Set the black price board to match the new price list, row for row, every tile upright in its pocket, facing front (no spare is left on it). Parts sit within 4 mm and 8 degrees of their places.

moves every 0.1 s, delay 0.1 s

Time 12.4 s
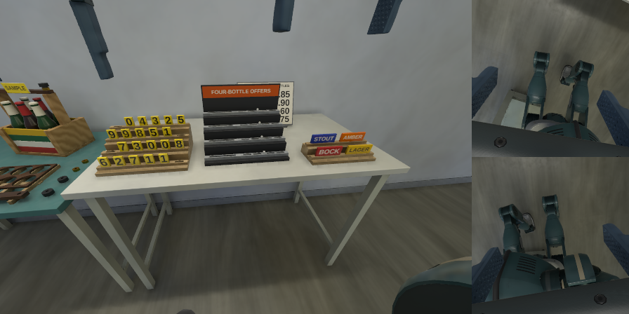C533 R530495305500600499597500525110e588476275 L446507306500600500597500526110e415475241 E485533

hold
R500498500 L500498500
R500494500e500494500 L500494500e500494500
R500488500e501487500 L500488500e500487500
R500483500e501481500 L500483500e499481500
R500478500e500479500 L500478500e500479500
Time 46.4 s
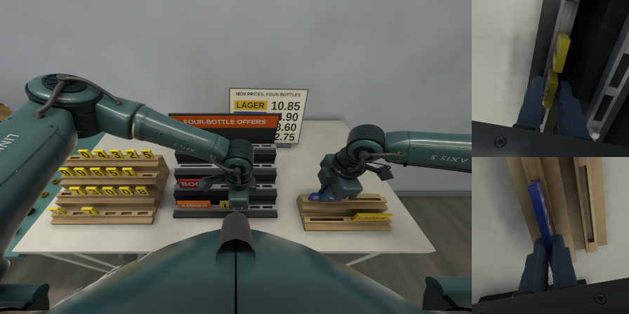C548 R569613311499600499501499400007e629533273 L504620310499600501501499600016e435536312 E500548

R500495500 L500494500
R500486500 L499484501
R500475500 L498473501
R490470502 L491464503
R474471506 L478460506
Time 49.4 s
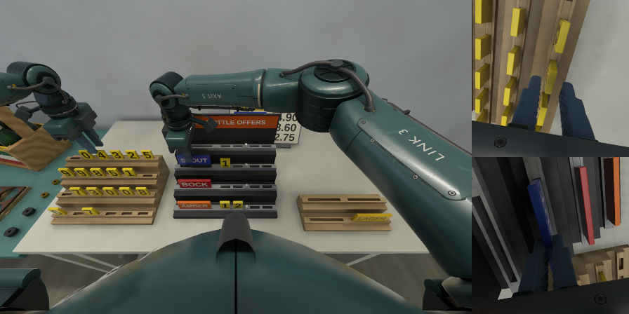C548 R469596336500600499501499400007e538530309 L393593343499600500500500600022e377528270 E500548

R501501501 L500508500
R501502501 L499515500
R500506501 L498516500
R500510500 L499511501500500500478
R500510499 L500506501
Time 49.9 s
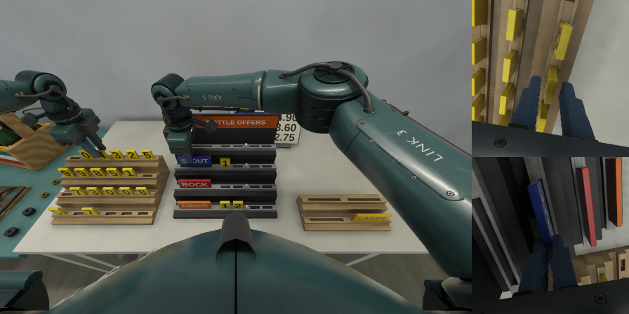C548 R469598336500600499501499400007e538531309 L393598343499600500500500600022e377530271 E500548

R500508500 L501503500
hold
hold
hold
R500502500500500500510 L500496500
R500502500500500500509 L500491500
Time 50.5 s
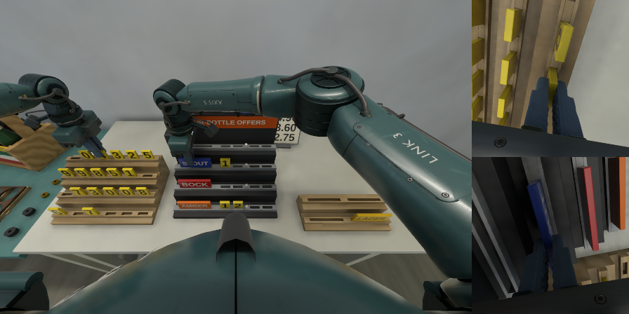C548 R469600336500600499501499400007e538532309 L393599343499600500500500600007e378530271 E500548

L500480500
R500499500 L502470500
R500495500 L512463499
R501489499 L525463498
R506479498 L540473497
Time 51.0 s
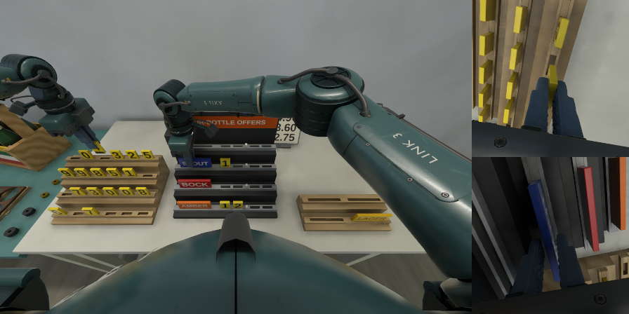C548 R469600336500600499501499400016e538532309 L394590343499600500500500600007e377527270 E500548

R514472497 L549486497e508488511
R530477492 L555495497
R546490488 L555498496
R554501485500500500500 L556499496
R555506485 L555499496
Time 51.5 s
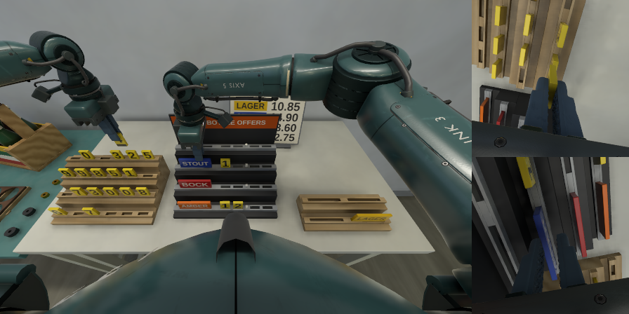C548 R478591333500600499500499400016e552525312 L417580342499600500500500600007e382522277 E500548

R555509485 L555499496
R556510485 L555499496e524491525
R556510485 L555499496e527490525
R555510485500500500500e552499484 L554499496e529491525
R555510485e552499480 L555499496
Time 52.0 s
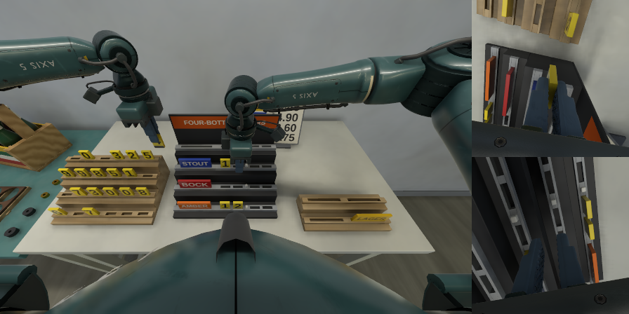C548 R510595324500600499500499400016e581524309 L449579339499600500500500600007e393518289 E500548

R556510485500500500506 L555499496
R556510485 L555499497
R556509485 L555498497
R555509485 L555499496
R555509485e543505459 L555500496
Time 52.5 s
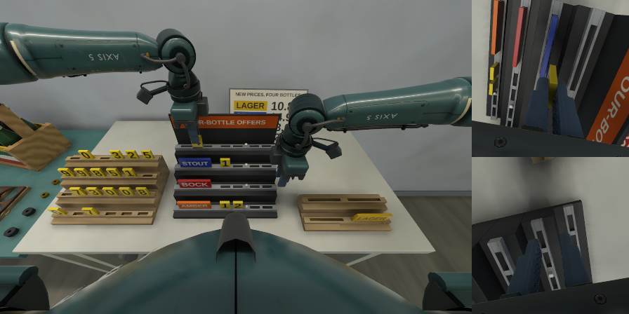C548 R539599316499600499500499400022e609525295 L478579338499600500500500600007e412516302 E500548

R555510485e538505456 L553506496
R556510485500500499500 L548515497
R556510484 L533530498
R556509485 L516539499
R555509485 L504536500
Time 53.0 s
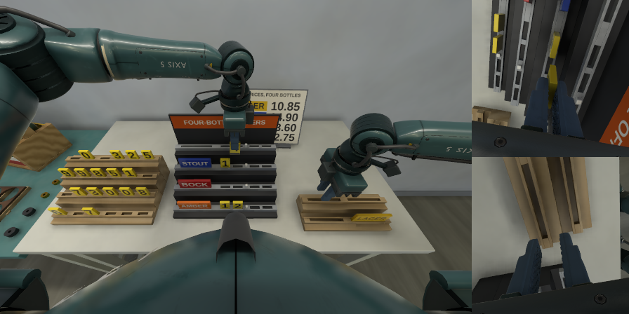C548 R565604308499600499501499400022e630530270 L502583336499600500500500600007e434518310 E500548

R555509484 L500524500e502509502
R553512485 L500512500
R548514487
R533515491499500499500
R517512496
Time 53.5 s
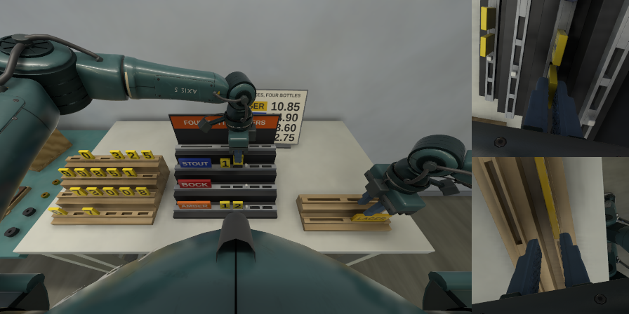C548 R595611300498600499501499400022e638537241 L504596336499600500500500600007e436524311 E500548

R506507499500500499500
hold
hold
R500500500
R500501500
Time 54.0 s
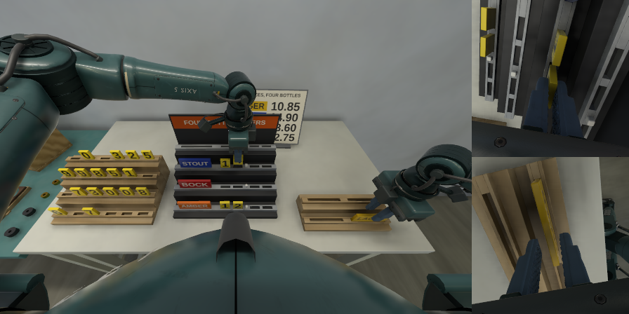C548 R600614298499600499501499400022e638538238 L504596336499600500500500600007e436524311 E500548

R499507500
R499513500 L500502500
R500513500 L500506500
R500509500500500500478 L500510500
R500505500 L500510500
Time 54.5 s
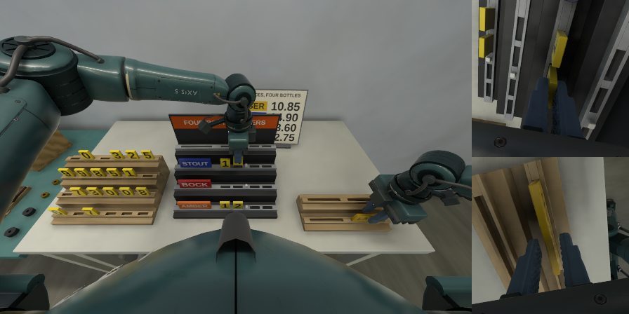C548 R599618298499600499500499400022e638538240 L504597336499600500500500600007e436524311 E500548

L500508500
R500501500
hold
hold
hold
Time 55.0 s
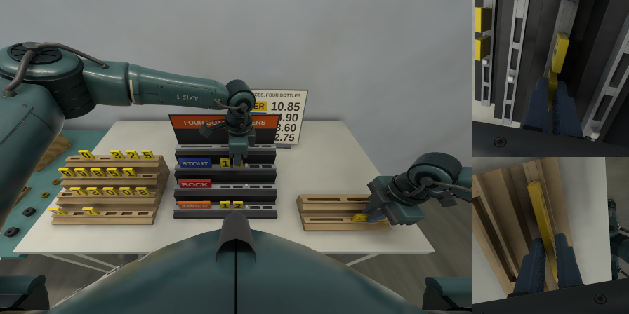C548 R599620298499600499500499400013e638538240 L504601336499600500500500600007e436526312 E500548

hold
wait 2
R500496500 L500500500500500500510
R500489500 L500500500500500500509
R500476500
R497465501
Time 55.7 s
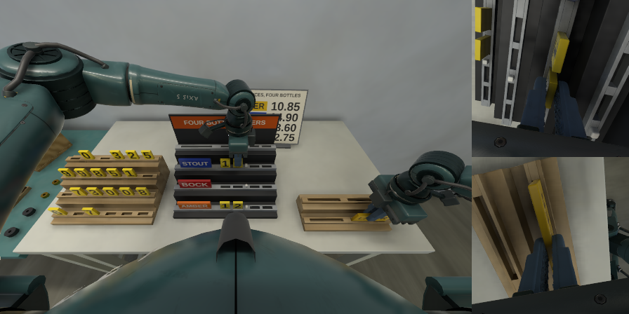C548 R599618298499600499500499400007e638538239 L504601336499600500500500600015e436526311 E500548

R486460505 L500496500
R472460511 L499491500
R458469516 L496481499
R450481519500500500500e490481553 L490475497
R445488520e484477560 L474478493
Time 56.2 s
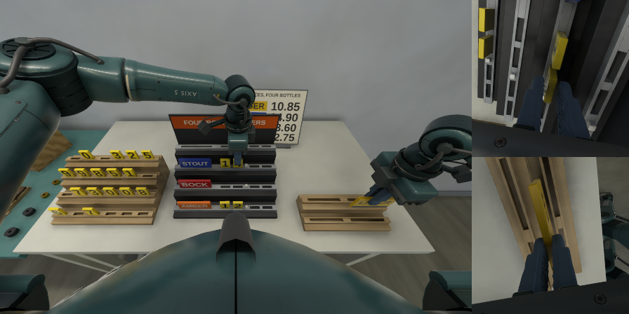C548 R592600301499600499500499400007e637535246 L504598336499600500500500600016e435524311 E500548

R445489521 L458487489
R445489521 L449498486
R445489520 L448506485
R445490520 L447510485e453500478
R446490520 L447510485
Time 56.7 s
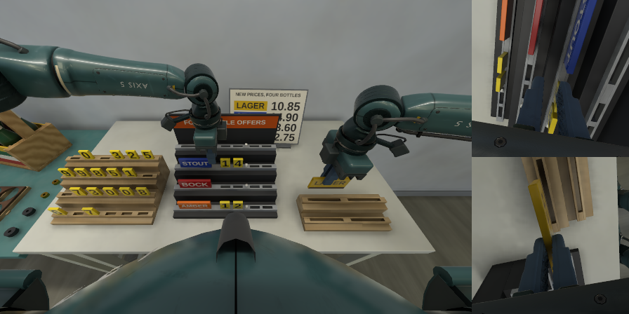C548 R561593313500600499500499400007e625525278 L483591330500600500500500600016e414520304 E500548

R445490520e456486542 L448509485
R446490520 L448510485500500501506
R446489521 L447510485
R446489520 L448510485
R447490519 L448509486
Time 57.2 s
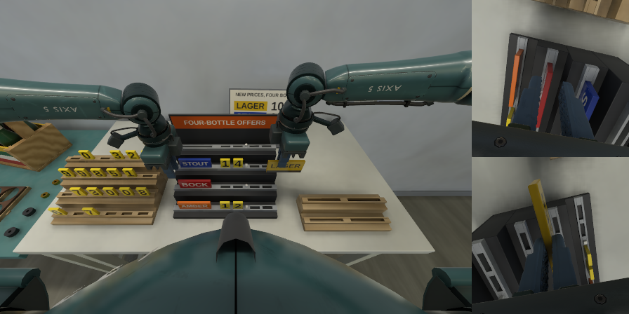C548 R533588324501600499500499400007e601519299 L455597322499600500500500600022e391523288 E500548

R446490519 L447510486
R446489520 L447510485e472509453
R446489520 L447510485
R447490520 L448509485
R447490520 L448510485
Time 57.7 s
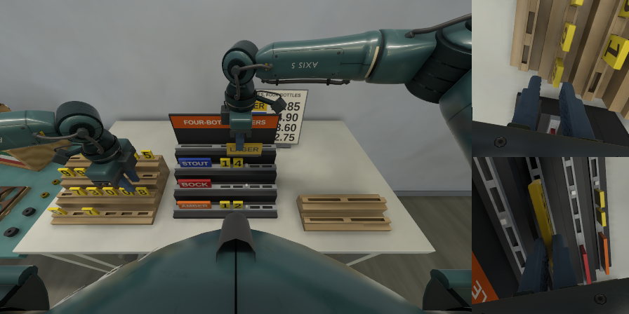C548 R504582335501600499500499400007e573518310 L428601314500600500501500600022e374529264 E500548

R447490521 L447510485
R447492521500500500500 L448511486
R451503519 L452514487
R457513517 L458518489
R473519512 L472519492
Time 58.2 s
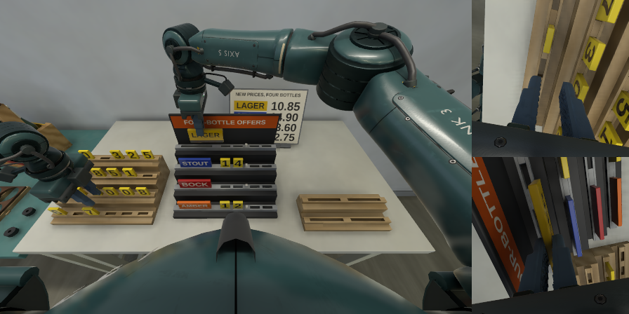C548 R477578346501600499500499400007e541522309 L401607306500600500500500600022e369537240 E500548

R489519506 L487516496
R499512503 L497508499
hold
hold
hold
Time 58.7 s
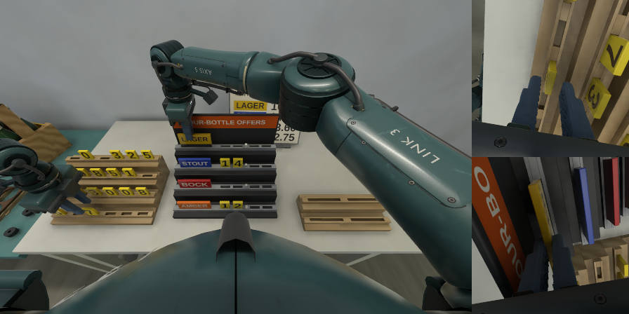C548 R469585349501600500500500400007e530527306 L393614304499600500501500600022e368538236 E500548

R500501501 L500509501
R500502501 L500517501
R500507500 L500517500
R500510499 L501511500500500500478
R500510500 L500506500
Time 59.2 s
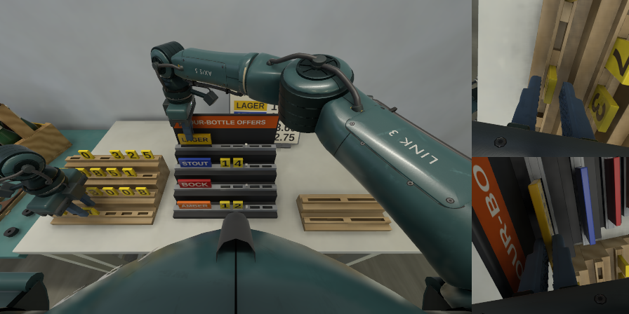C548 R469586349501600500500500400007e530528306 L393619304499600500501500600022e369538238 E500548

R500507500 L500503500
hold
hold
hold
R500502500499500500510
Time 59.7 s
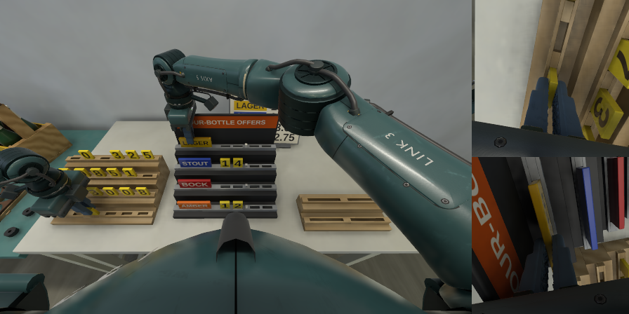C548 R469589349501600500500500400007e530529306 L393620304499600500501500600007e368538239 E500548

R500502500500500500509
hold
hold
hold
L500497500
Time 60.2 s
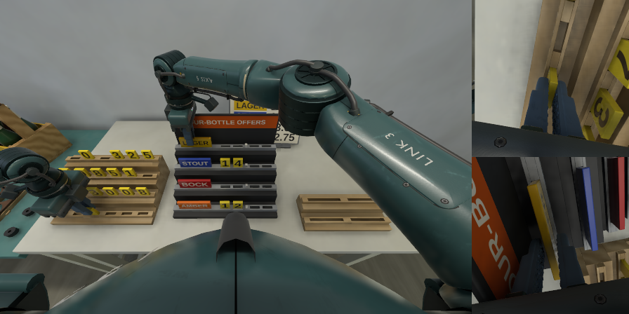C548 R469590349501600500500500400016e530530306 L393620304499600500501500600007e369538239 E500548

R500499501 L500491500
R500495500 L501478500
R501490499 L505469500
R508480498 L523471501
R518472497 L542480502
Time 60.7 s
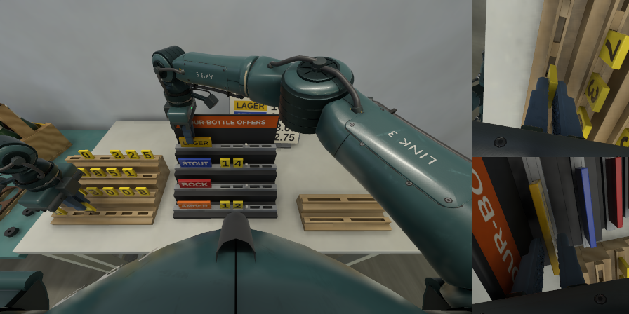C548 R470587349501600500500500400016e531528306 L395611304499600500500500600007e369538236 E500548

R534475493e544475510 L554488502
R548484489 L557494502
R556492487 L557497502
R558496487 L558497503e513488550
R558498487 L558496503e518487553
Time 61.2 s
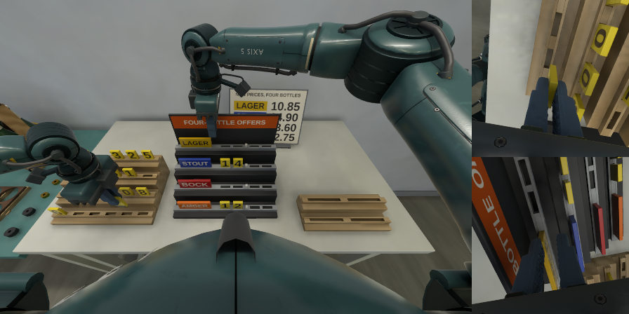C548 R491578344500600500500500400016e554518311 L423606305499600500501500600007e370535252 E500548

R557498487 L557496502e521488552
R557498487 L556497502e528491553
R558497487500499499500 L557497503
R558499487 L557497503
R558499488 L557496502
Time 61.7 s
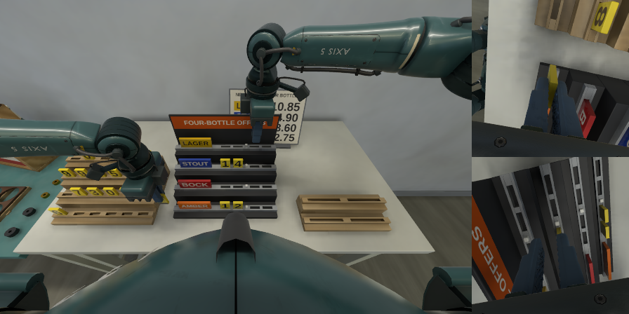C548 R521577336500600500501500400016e585515306 L453604307499600500500500600007e384529281 E500548

R558498487 L557496502e547495543
R557498487e547501469 L556496502e549495537
R558498487 L557496503e550496533
R557497487500501499540 L557496503
R558498487500501499540 L557496502
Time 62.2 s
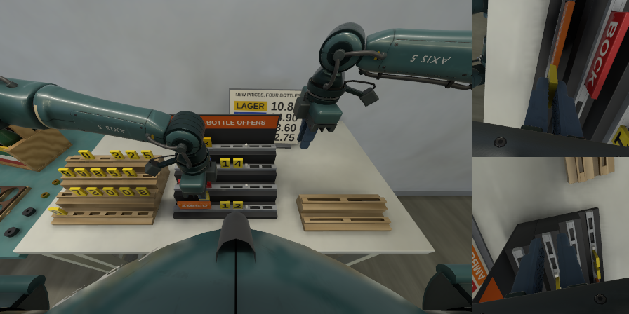C548 R551575329500600500501500400016e611516291 L483602308499600500500500600007e409527303 E500548

R558497487500500499540 L557497502
R557498487500500499540 L556501502
R557498487500500500540 L554507502
R556498487500500500540e522511458 L543521502
R553497488500500499540 L529534502
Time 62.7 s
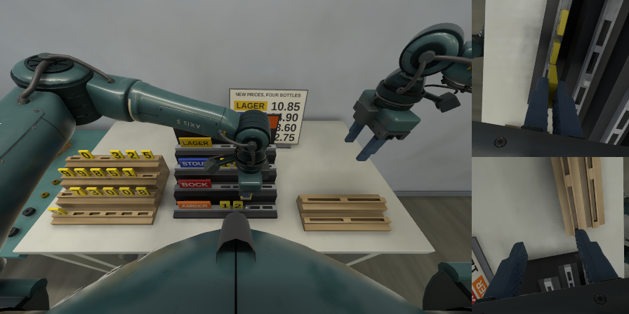C548 R581574322500600500501500400058e629523269 L513603309498600500500500600007e438529312 E500548

R541498491499500499540 L514534502
R526499494499500499539 L503525501
R513499497 L499513501
hold
R500500500
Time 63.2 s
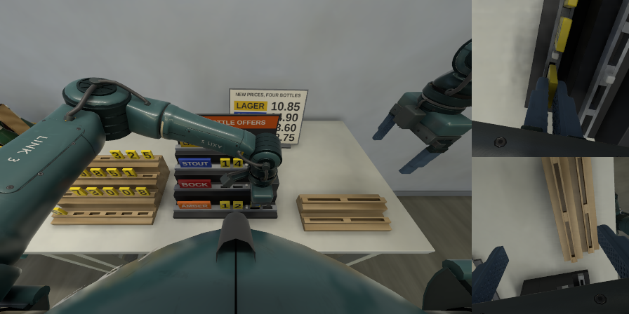C548 R597573318500600499501499400103e635527256 L518616310499600500501500600007e447538313 E500548

hold
L500500500
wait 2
L500502500
L500505500
L500509500
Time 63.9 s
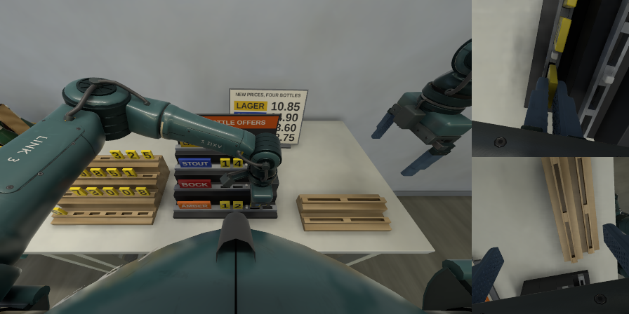C548 R597574318501600499501499400110e635527256 L518616310499600501501499600007e447538313 E500548

L500510500
L500509500
L500506500
hold
hold
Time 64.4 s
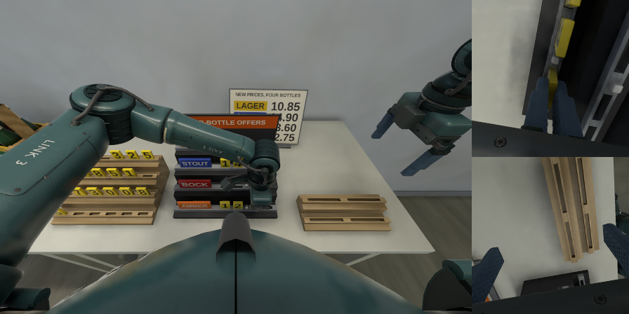C548 R596574318501600499501499400110e635527256 L518621310499600500501500600007e448540313 E500548

L500500500500500500510
L500500500500500500509
hold
hold
hold
L500496500
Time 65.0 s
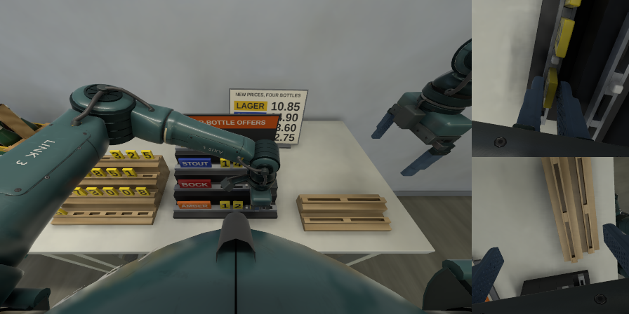C548 R596574318501600499501499400110e635527256 L518621310499600500501500600016e448540313 E500548

L500491500
L499480500
L497471501
L488463504
L477460508e472474498
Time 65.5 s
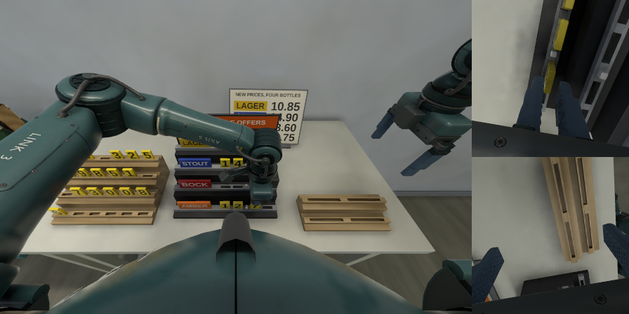C548 R596574318501600499501499400110e635527256 L517613310499600501500499600016e446536313 E500548

L464467512e462477495
L455477515e455485492
L451486516e452491489
L450490517e453493486
L450492517e455495483
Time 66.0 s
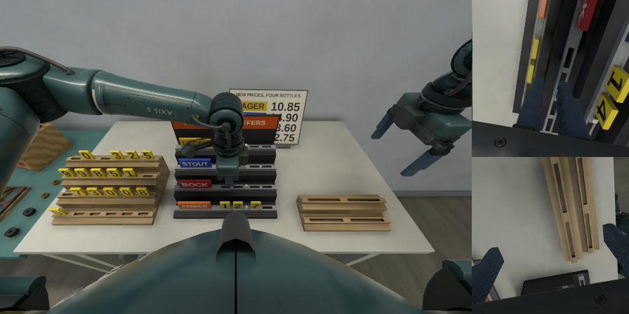C548 R597574318501600499501499400110e635528256 L496598317499600500500500600016e426527309 E500548

L449491517500500500506e457496480
L449490517
L450490517
L449491517
L449491517
